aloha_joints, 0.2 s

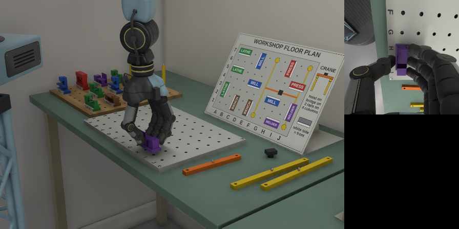R joints 64 41 5 140 27 -4 -51, 276 -354 49, 5 -4 -100, 79 -61 6, 21, tips 0 -23 175, 30 21 178, 0 21 178, -30 21 178. Torso joints 609. Camera -813 -743 539, 90 26 -35, 28 -96 0
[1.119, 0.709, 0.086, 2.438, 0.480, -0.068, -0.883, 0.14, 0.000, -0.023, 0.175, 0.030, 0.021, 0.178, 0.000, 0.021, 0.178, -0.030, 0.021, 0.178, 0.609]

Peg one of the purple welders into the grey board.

[1.126, 0.723, 0.093, 2.434, 0.477, -0.078, -0.882, 0.05, 0.000, -0.015, 0.172, 0.030, 0.017, 0.176, 0.000, 0.016, 0.176, -0.030, 0.017, 0.177, 0.609]
